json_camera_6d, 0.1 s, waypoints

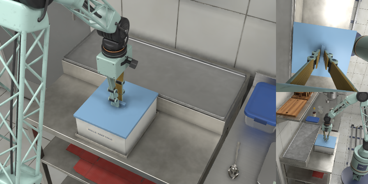R -83 28 1503, 0 72 69, -48 60 -64, 18. Base. Camera 1209, 0 -72 -69
{"arm": {"position": [-0.083, 0.028, 1.503], "rotation": [0.877, 0.333, -0.348, -0.481, 0.604, -0.635], "gripper": 0.018}, "base": [0.000, 0.000, 0.000]}

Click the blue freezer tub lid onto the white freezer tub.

{"arm": {"position": [-0.083, 0.027, 1.502], "rotation": [0.880, 0.325, -0.347, -0.475, 0.600, -0.643], "gripper": 0.059}, "base": [0.000, 0.000, 0.000]}
